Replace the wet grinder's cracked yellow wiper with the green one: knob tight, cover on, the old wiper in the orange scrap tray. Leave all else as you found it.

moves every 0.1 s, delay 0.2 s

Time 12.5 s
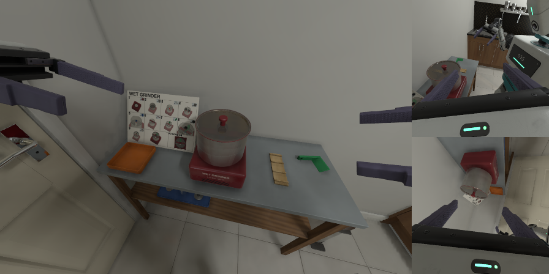C542 R573544300435549557442517420128e629574223 L457525307594532493501476403128e377552257

hold
B505500494
B516500479
B530499462
L501502504 B539498451
R501501502 B541498449
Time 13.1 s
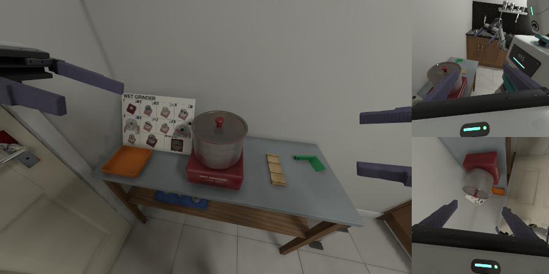C541 R573544300435549558442517420128e630574224 L457525307594532493501476403128e377552254

B534499457
B521499473
hold
R499499498 L499498496
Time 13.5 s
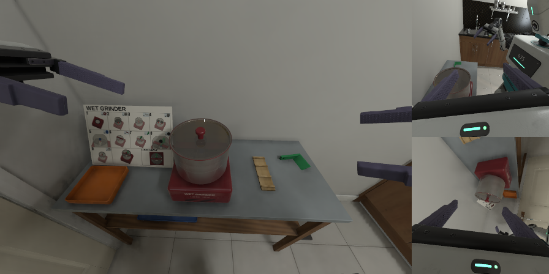C542 R573544300435549557442516420128e629574222 L457526307594533493501475403128e377552254

hold
hold
hold
hold
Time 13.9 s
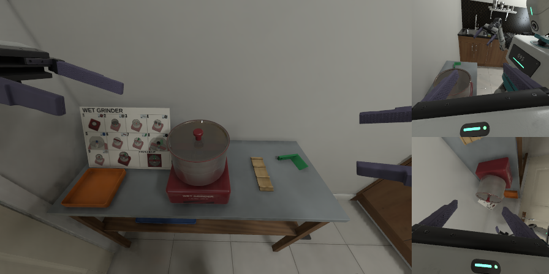C542 R573544300435549557442517420128e630574223 L457525307594532493501476403128e377552257

L500500500
hold
hold
hold
R502511520500505506500 L505505504500493503500
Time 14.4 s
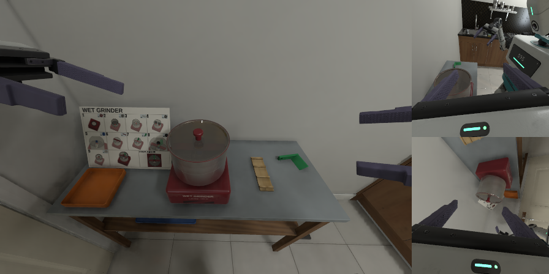C542 R573544300435549557442517420128e630574223 L457525307594532493501476403128e377552257

R503522540500510512460 L510511509500487506500
R503524546501512514460 L512514510500485507500
R502522546502513514460 L512514511500484506460
R499520544503514513500e490512491 L513516512500484506460
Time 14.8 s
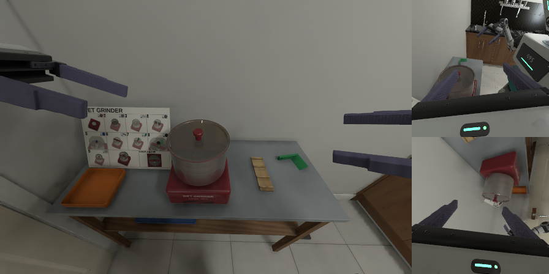C542 R573550312435542563434509426128e627577220 L460529310592538505515476404128e375551254

R497519542504514513500e491510493 L514517512500484506460
R496518540504514513463 L515518512501484506500
R494516539504514513500 L517520513501484507460
R491514536502514513500 L518522514500484506472
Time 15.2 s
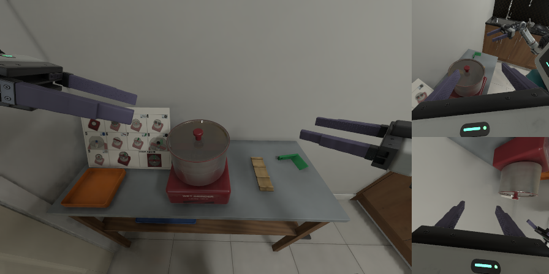C542 R572558329440528575421498438088e623582217 L465535314585546524537478410120e373549249

R490513532499513514500 L519523514500484506500
R488511526496511514500 L520524514501485506500
R489509521492509513500 L520525514501485506500
R490507515488508511500 L520525514501484506500
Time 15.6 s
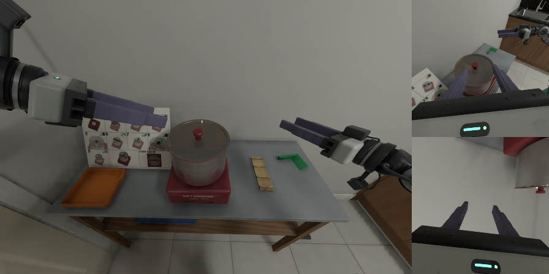C542 R568566346454516587412479457069e621587222 L475546321570555546563485424070e373547252

R492506509485506509500 L520524514501484506500
R494505504483504507500 L519523513501484506500
R495505502483503506500 L518522513500483506500
R495504500483503505500 L517520512500483506500
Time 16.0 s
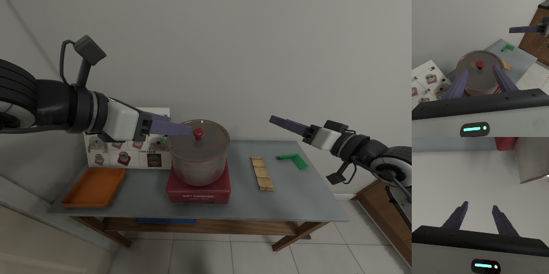C542 R564569352460526588413459473069e617593234 L484557327552560561580492440070e381546264

R496504498482502505500 L514517510501485505500
R497503497482502504500 L508509506501491503500
R497503496483502503500
R498501497490501502500
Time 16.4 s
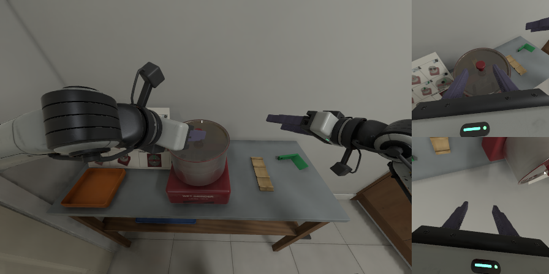C542 R562571352461546580416447490069e622587247 L491565332531563571592499460070e397546279

R500500499497500501500
hold
R500500500
L501503502
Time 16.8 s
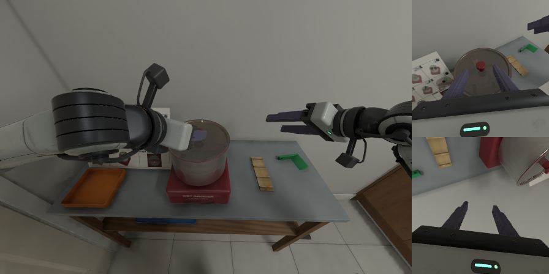C542 R562571351461555574417444498069e625580254 L491565332530563572592500461070e399545281

L507513514
L513523526
L512523526
L509518519
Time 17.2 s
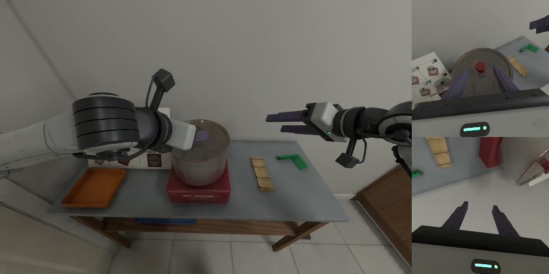C542 R562571351461554574417444498069e625580254 L493569336530563572592500461070e400547282

L504509510
L501503503500500500500
hold
L500499500500500500460
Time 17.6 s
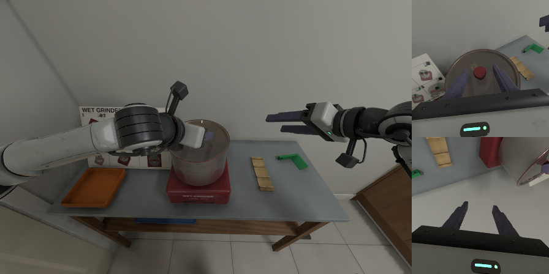C542 R561572351461554574417444498069e625580254 L496576343530563572592500461070e404551283

L500499500500500500460
L500500500500500500460
L500500500500500500461
hold
L500500500
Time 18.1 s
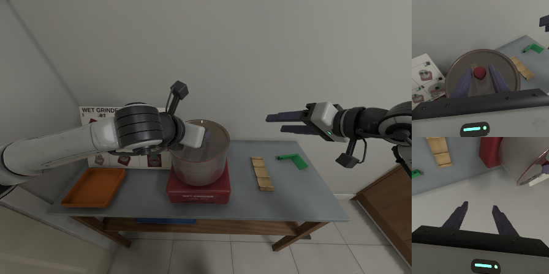C542 R561571351461554574417444498069e625580254 L496576343530563572592500461038e404551283

hold
hold
hold
hold
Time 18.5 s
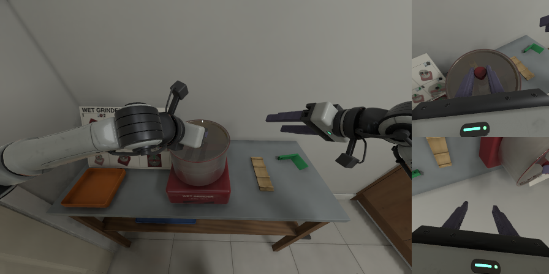C542 R561572351461554574417444498069e625580254 L496576343530563572592500461033e404551283

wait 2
L500498500
L500490500
R499500500498500500500 L498479500
R493497498493502502500 L488473499
R486495497488504505500 L474472498e479483489
R474494502488505509500 L461480497500501500500e466490478
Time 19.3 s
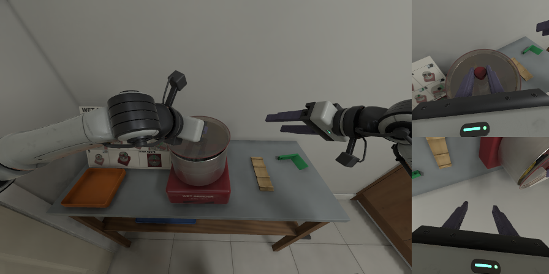C542 R561571351461556573418443499069e625579254 L495570343530563571592500461033e404549284

R463494509489506512500 L452489496e459496468
R457496511489508511500 L448495497
R455498509488509508500 L448497497
R458500505487509505500 L449499497
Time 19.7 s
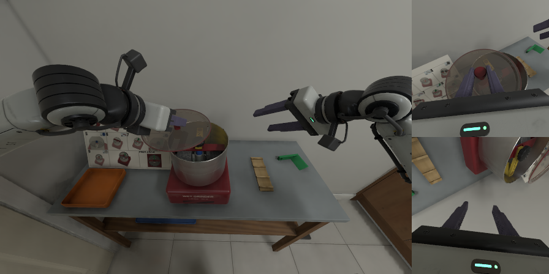C542 R548570353458563565427434518069e623574269 L477563342531563571592500460033e390545274

R462501500487510502500 L449501498500500500500
R466502497486510500500 L450507498
R469502496486510499500e468480534 L451514497
R472503494486510498500e476472529 L458524495500501500500
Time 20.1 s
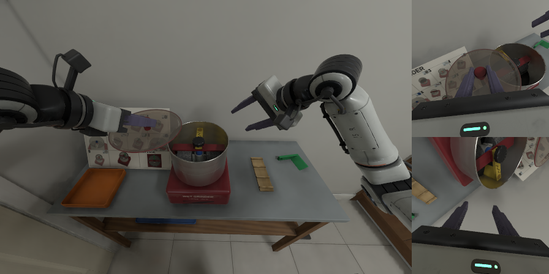C542 R530570354464574557436436542069e606573290 L454563341531563571592500460033e375546256

R474503493486510498500e476471525 L466534493500503500500
R475503493486510498500e474473521 L476543492500503500500
R477503492486510497500e472475518 L484547490500504500500
R478503491486510497500e471477515 L492549488500505501500
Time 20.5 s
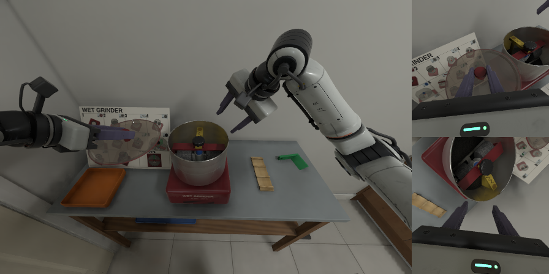C542 R517571352475586545443450564069e592561304 L436575338533563570590500457033e368547236

R478503490487510497500e472479512 L496549488500505501500
R479503490487510496500e472478510 L501550488500505500500
R480503490486510496500e472478508 L503550488499505500500
R480502489486510496500e473477506 L504550487499505500500
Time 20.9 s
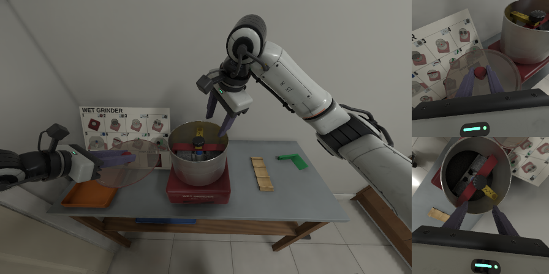C542 R509572348484594531451466580069e579551311 L433595334538563568587501451033e366549225

R480502489487510495500e471480504 L505549487500506500500
R481502489487510495500e470482503 L504545490500504500500
R482501490488509496500e475482500 L503540494500502500500
R489501494493505498500 L502537497
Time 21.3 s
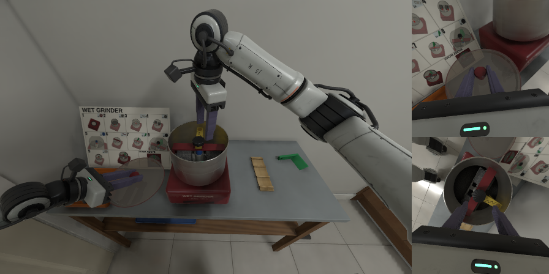C542 R499573343497600509465491593069e566541314 L435620328544563564582500443033e367553224

L501532499
L500519499
hold
hold
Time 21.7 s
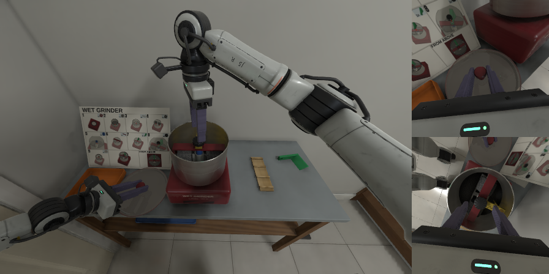C542 R495574340500600500471500596069e558536314 L436635327545563564582500442033e369560226

hold
L500499500500501500500
hold
R500504500500503500484 L500503501
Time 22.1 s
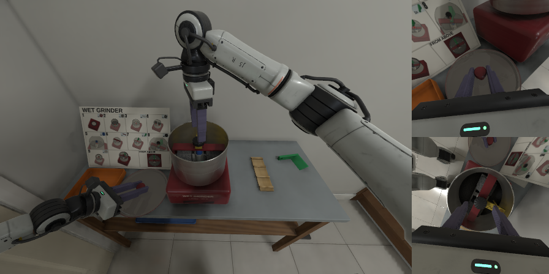C542 R495574340500600500471500596069e558536314 L436635327545563564582500443033e369561227

R500511500500507500500e506498500 L500510501
R500516500500510500500e509495500 L500513500
R500517500500511500500e507499500 L499510500
R500517500500510500500e506498500 L499505500500500500537
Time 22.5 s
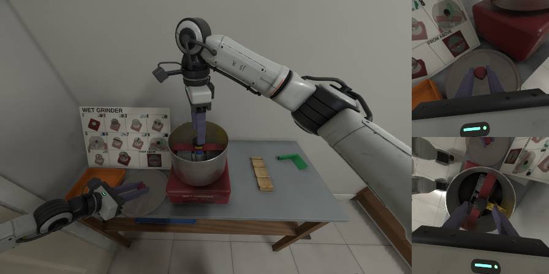C542 R495577341500600500478500597063e559536314 L436638327545563563581500442033e369561228

R500518500500510500500e506496500
R499513500500508500500e503499500
R499506500e501500500
hold
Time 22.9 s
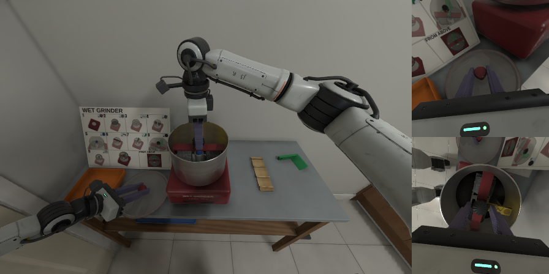C542 R495585341500600500493500600053e562535314 L436640327545563563581500442033e370563228

hold
R501500500500500500478
hold
R500500500
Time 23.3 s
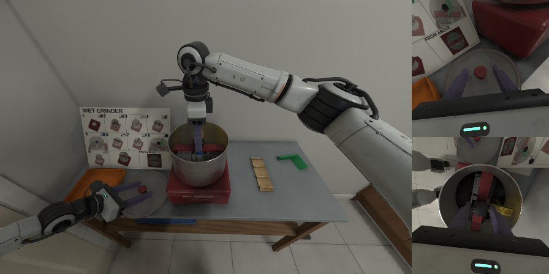C542 R495586341500600500495500600053e563535314 L436641327545563563581500442070e370563228

hold
hold
hold
L496494494
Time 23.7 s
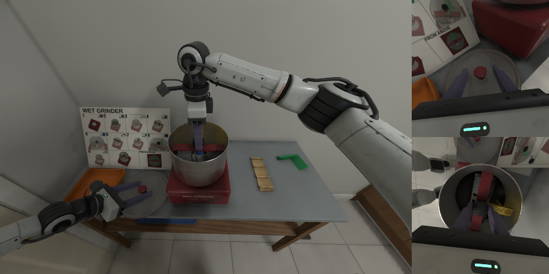C542 R495586341500600500495500600043e563535314 L436641327545563563581500442070e370563228

L489484485
R500500500500488500500e503493499 L485476481499499500500
R500500500500466500500 L486471484498499500500
R500500500500451500500 L494467497497497501500
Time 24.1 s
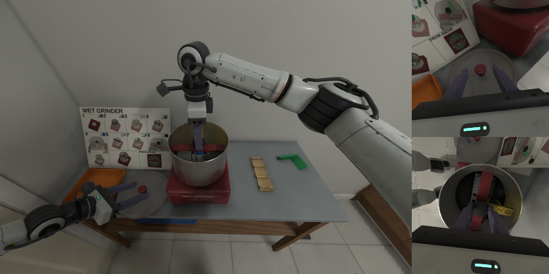C542 R495586341500600500492500600043e563535314 L432636323545563563582500442070e368559225

R500500500500446500500 L504464516495495502500
R500500500500446500500 L509462528494492502480
R500500500500446500500 L509460531494490502500e503503529
R500500500500446500500 L507458529496489502500
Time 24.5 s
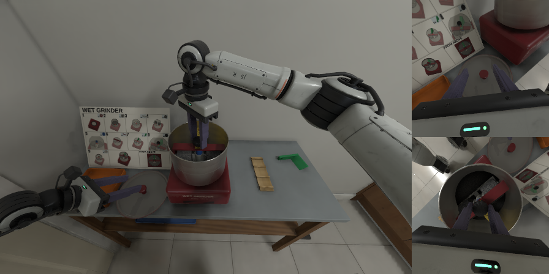C542 R495586341500600500427500569043e563533314 L431620325540568562585498447070e366551221

R500500500500447500500 L505456527498488502500
R500500500500447500500 L504455524499486501500
R500500499500446500500 L503453522501484501500
R500500499500446500500 L502451521502484501500
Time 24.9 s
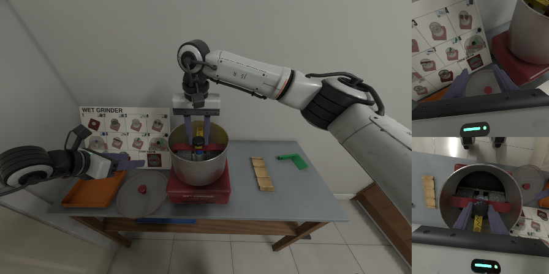C542 R495586341500600500400500493043e563533314 L434601337527572564593498464070e368552234

R500500500500446500500 L502451520503484500500
R501500500500446500500 L502452520503485500500e514487535
R501500500500447500500 L503453521501488501500
R501500500500447500500 L504464517500492501500
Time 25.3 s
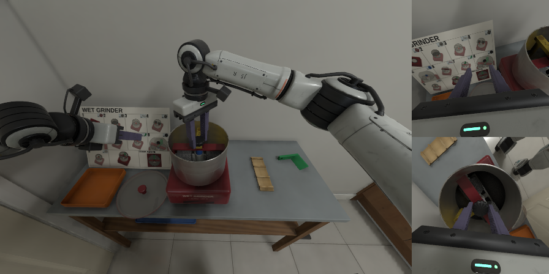C542 R494585341500600500430500428043e563533314 L435582345512570570599499484050e373551249

R501500500500446500500 L503484508
R501500500500446500500
R501500500500446500500 L499500500501500500500
R501500500500446500500
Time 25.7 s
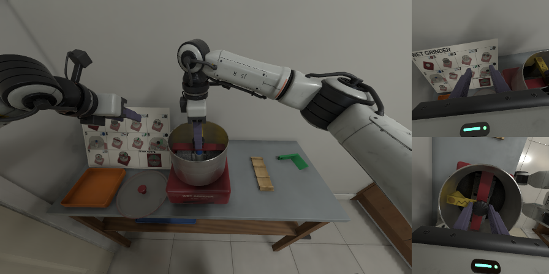C542 R494585340500600500506500400043e563533314 L436567352502570571600500497050e379545261

R501500500500447500500
R501500500501447500500
R501500500501446500500
R500500501500446500500
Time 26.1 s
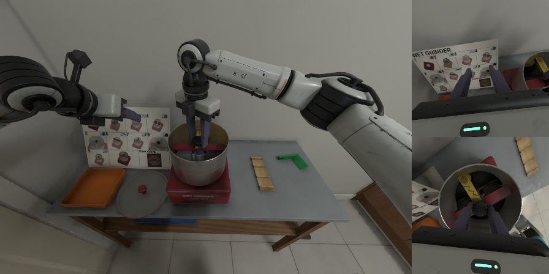C542 R495585340500600500583500445043e563533314 L436567352502569572600500497050e378545260

R500500501500446500500
R500500501500447500500
R500500500500447500500
R500500500500455500511
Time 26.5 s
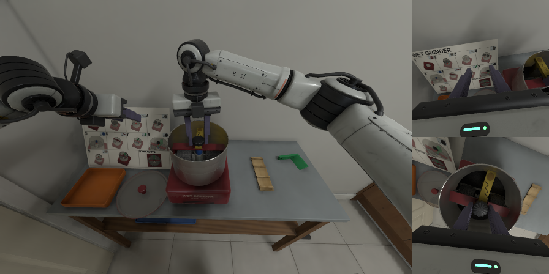C542 R495585341500600500597500525043e563533314 L436567352502569572600500497050e378545261

R500500500500469500500
R500500500500496500500
R500500500500528500500
R500500500500548500500
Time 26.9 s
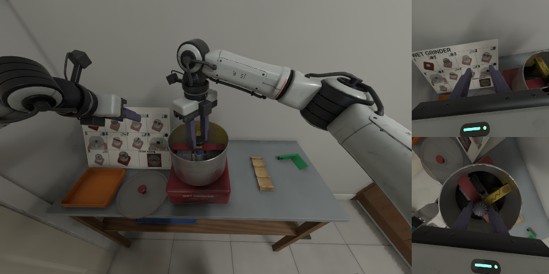C542 R495585340501600500569500572045e563533314 L436567352502569572600500497050e378545260

R500500500500554500500
R500500500500554500500
R500500500500553500500
R500500500500553500500
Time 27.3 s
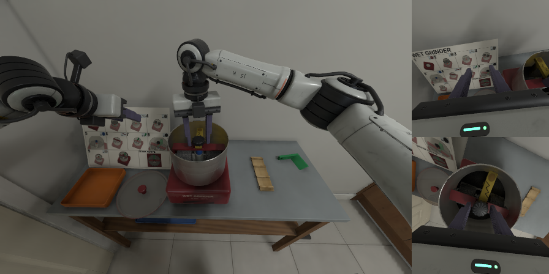C542 R495585340501600500598500520054e563533314 L436567352502569572600500497050e378545260

R500500500500554500500
R500500500501554500500
R500500500501554500500
R500500500500554501500
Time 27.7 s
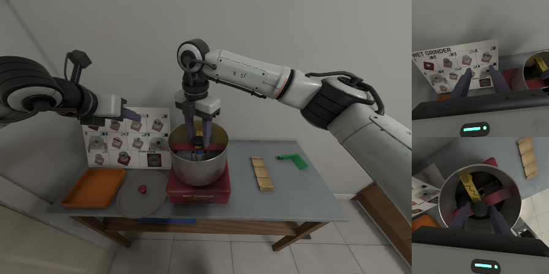C542 R495585340501600500574499433054e563533314 L436567352502569572600500497050e378545260

R500500500500554501500
R500500500500553500500
R499500500500553500500
R499500500500554500500
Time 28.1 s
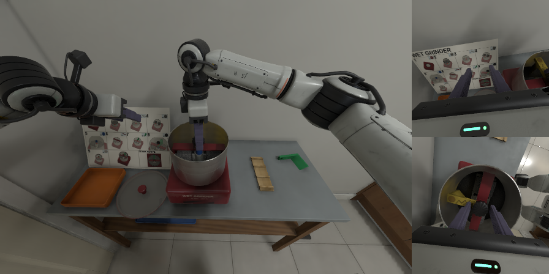C542 R495585340500600500511500401054e563533314 L436567352502569572600500497050e378545260

R500500500500554500500
R500500500500554500500
R500500500500553500500
R500500500500553500500
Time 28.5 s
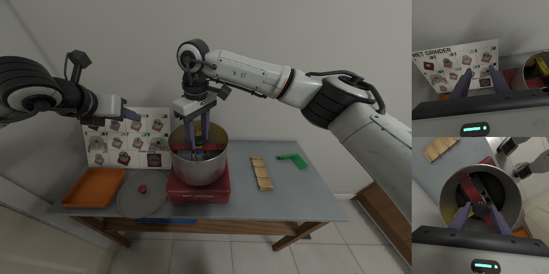C542 R495585340500600500427500432054e563532314 L436567352502569572600500497050e378545260

R500500500500554500500
R500500500500554500500
R500500500500554500500
R500500500500553500500
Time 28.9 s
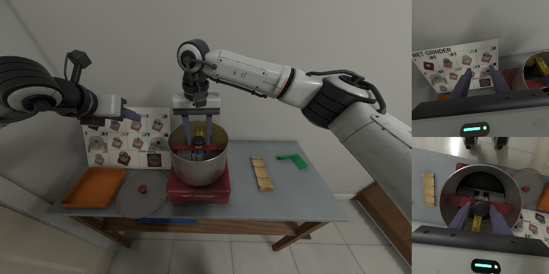C542 R495585341500600500400500508054e563532314 L436567352502569572600500497050e378545260

R500500500500553500500
R501500500500554500500
R501500500500554500500
R500500500500545500478
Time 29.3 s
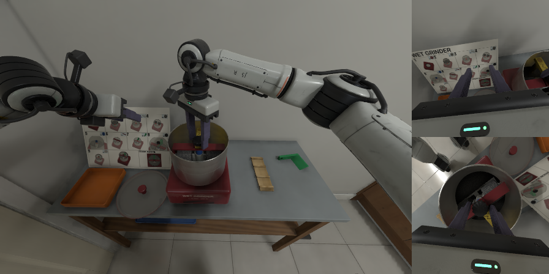C542 R494585341500600500431500572054e563532314 L436567352502569572600500497050e378545260

R500500500500530499500
R500500500500516499500
R500500500500506500500
hold
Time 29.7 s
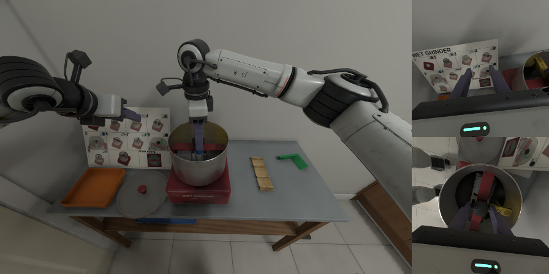C542 R495585341500600500493500600047e563531313 L436567352502569572600500497050e378545260

hold
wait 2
R500500500500477500500
R500499500500454500500
R500499500500447500500
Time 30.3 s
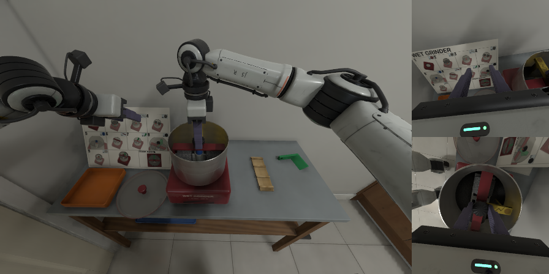C542 R495585341500600500491500600042e563531313 L436567352502569572600500497050e378545260

R500499500500446500500
R500499500500446500500
R500499500500446500500
R500499500500446500500
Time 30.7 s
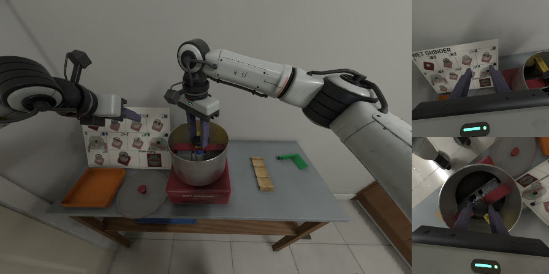C542 R495585341500600500428500569042e563532313 L436567352502569572600500497050e378545260

R500499500500447500500
R500499500500447500500
R500499500500446500500
R500499500500446500500
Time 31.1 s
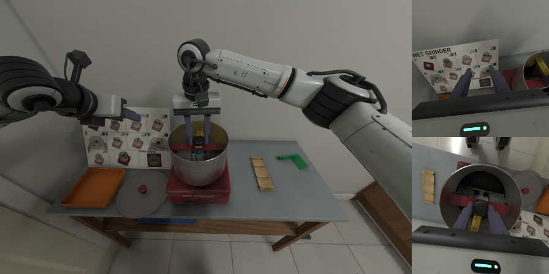C542 R495585341500600500400500493042e563532313 L436567352502569572600500497050e378545260

R500499500500446500500
R501499500500446500500
R501499500500446500500
R501499500500446500500
